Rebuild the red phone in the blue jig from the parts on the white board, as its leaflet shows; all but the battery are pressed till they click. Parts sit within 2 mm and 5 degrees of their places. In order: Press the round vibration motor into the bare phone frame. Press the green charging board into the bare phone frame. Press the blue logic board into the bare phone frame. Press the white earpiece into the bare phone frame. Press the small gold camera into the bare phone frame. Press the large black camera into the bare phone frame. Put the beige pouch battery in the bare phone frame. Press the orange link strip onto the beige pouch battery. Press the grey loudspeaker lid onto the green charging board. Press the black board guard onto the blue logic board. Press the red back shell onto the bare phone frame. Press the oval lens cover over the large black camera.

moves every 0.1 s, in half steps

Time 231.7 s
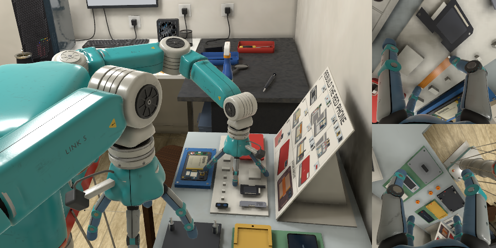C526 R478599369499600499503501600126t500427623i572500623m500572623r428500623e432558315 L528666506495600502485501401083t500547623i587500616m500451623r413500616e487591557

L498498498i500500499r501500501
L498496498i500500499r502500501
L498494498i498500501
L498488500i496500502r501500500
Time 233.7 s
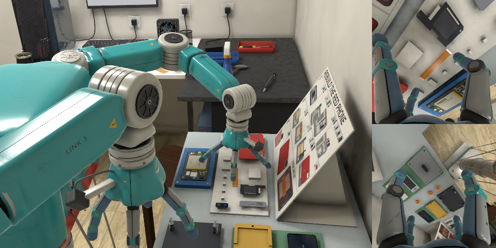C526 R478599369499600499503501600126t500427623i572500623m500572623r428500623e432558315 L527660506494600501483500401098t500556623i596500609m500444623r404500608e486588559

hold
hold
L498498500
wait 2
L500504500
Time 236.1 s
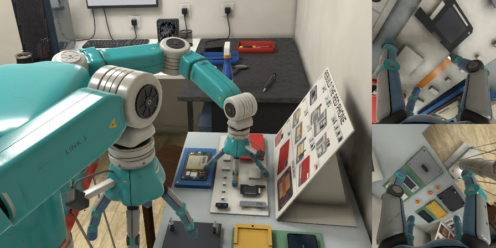C526 R478599369499600499503501600126t500427623i572500623m500572623r428500623e432558315 L528666506494600502483501401088t500550623i587500616m500448623r413500616e487591557

L498498500t500496500m500508500
L498496500t500495500i497500502r503500502
L498494500m500507500r502500501
L498488498i498500501
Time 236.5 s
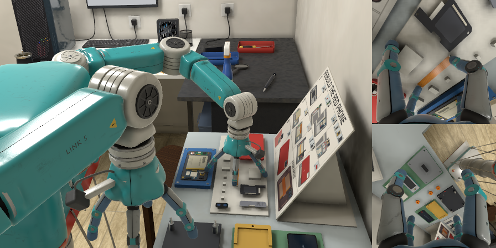C526 R479599369499600499503501600126t500427623i572500623m500572623r428500623e432558315 L528666506494600502483501401080t500547623i584500618m500453623r417500618e487591557

L498482500t500496500m500507500
L494474502i499500500
L485458509m500506500
L463450521
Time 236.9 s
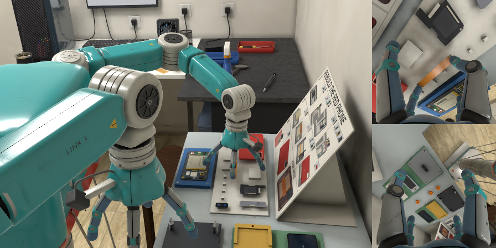C526 R479599369499600499503501600126t500427623i572500623m500572623r428500623e432558315 L526659507494600501483500401080t500547623i583500618m500454623r417500618e486588559

L431460541
L405476554
L396494559
L405510552
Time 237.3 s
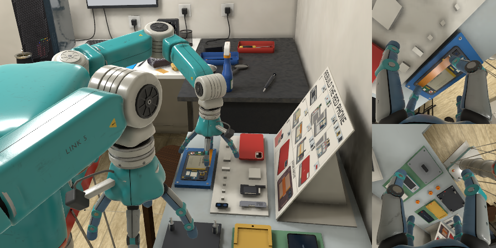C526 R478599369499600499503501600126t500427623i572500623m500572623r428500623e432558315 L509655517495600501483500401080t500547623i583500618m500454623r417500618e475582575

L430526539
L459528523
L483516509500500502500
hold
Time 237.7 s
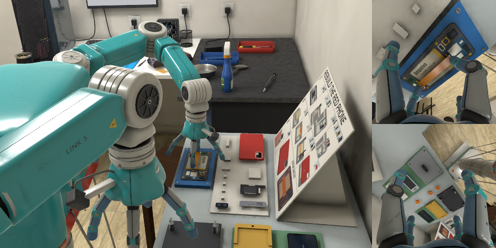C526 R479599369499600499503501600126t500427623i572500623m500572623r428500623e432558315 L499660522494600501483500401080t500547623i583500618m500453623r417500618e469583581

L498498500
hold
L498500502
L498508502e502500498
L498514502e504502498
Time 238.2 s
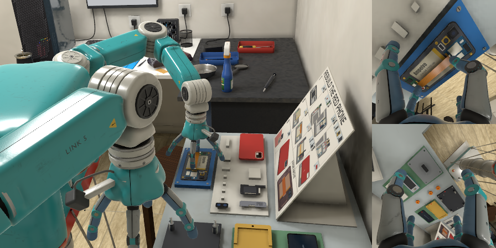C526 R478599369499600499503501600126t500427623i572500623m500572623r428500623e432558315 L499661523494600501483500401080t500547623i583500618m500453623r417500618e469583581

L500512500
L498510500
L498510500
L498512500
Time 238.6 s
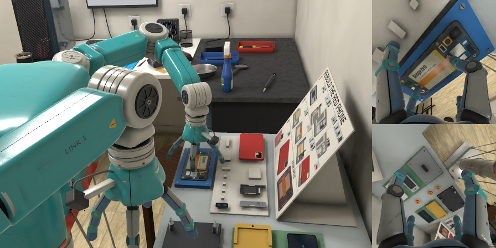C526 R478599368499600499503501600126t500427623i572500623m500572623r428500623e432558315 L499663523494600502483501401080t500547623i583500618m500453623r417500618e469584581

L498516500
L498520500
hold
hold
L498512502
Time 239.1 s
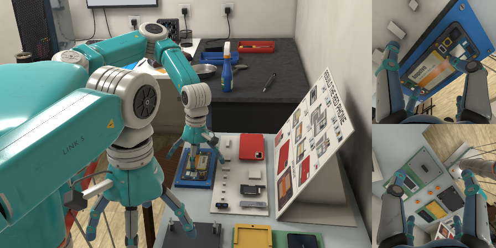C526 R478599368500600499503501600126t500427623i572500623m500572623r428500623e432558315 L499664522494600502484501401080t500546623i583500618m500452622r417500618e469584580

L498504502t500499500i503500499m500504501r497500499
L498498502t500505500i507500495m500497501r492500495
L498492500t500510500i510500493m500491501r489500492
L498484500t500511500i511500492m500489500r493500495
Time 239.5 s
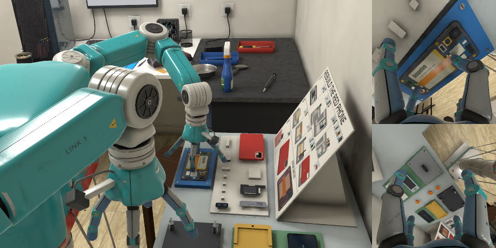C526 R478599369499600499503501600126t500427623i572500623m500572623r428500623e432558315 L499663523494600502484501401091t500553623i590500613m500448623r410500614e469584581

L498478500i507500495m500491500r494500495
L498476500t500503500i504500496m500496500r496500497
L498478500r496500496
Li501500499
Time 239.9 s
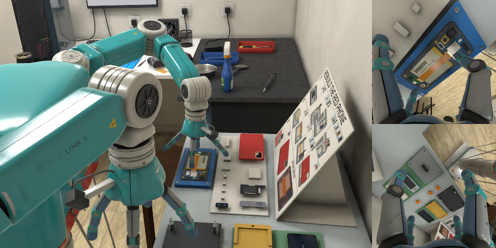C526 R478599369499600499503501600126t500427623i572500623m500572623r428500623e432558315 L499659523494600501483500401102t500558623i595500609m500442623r406500610e468582581

L500494500r498500498
Lr497500497
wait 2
L500506498500498496500
L500514496499496492500
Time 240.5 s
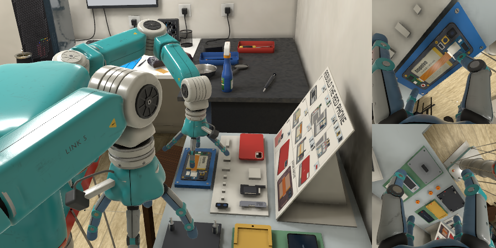C526 R478599369499600499503501600126t500427623i572500623m500572623r428500623e432558315 L499659522495600501484500401102t500558623i596500608m500442623r406500611e468582581

L498518496499498492500
L498516496500500494500
L498512498
L500508500
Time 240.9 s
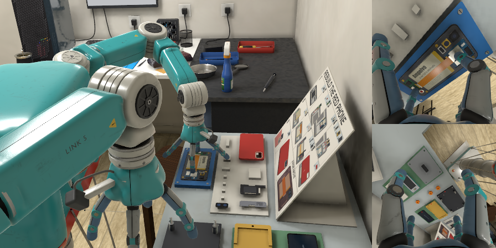C526 R478599369499600499503501600126t500427623i572500623m500572623r428500623e432558315 L499663522499600501485501401102t500558623i596500608m500442623r406500611e468584581

hold
hold
hold
Lt500492500m500508500r497500498
Lt500488500m500512500
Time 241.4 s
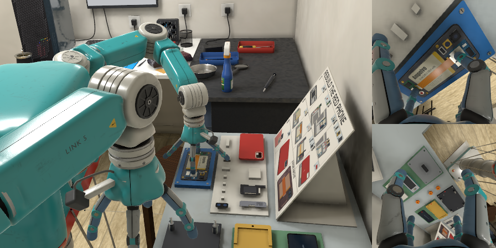C526 R478599369499600499503501600126t500427623i572500623m500572623r428500623e432558315 L499663522499600501485501401099t500556623i596500608m500443623r406500611e469585581

Lm500512500
L498498500t500498500m500505500
Li499500501m500505500r501500501
Lt500501500i495500504m500505500r505500504
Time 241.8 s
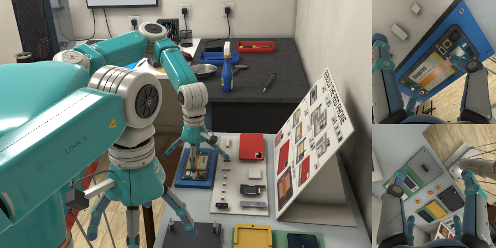C526 R478599369499600499503501600126t500427623i572500623m500572623r428500623e432558315 L499663522499600501485501401083t500548623i596500609m500452623r404500609e469584581

Lt500498500m500507500
Lt500497500i495500504m500507500r505500504
Li495500504r505500504
Li495500504r505500504
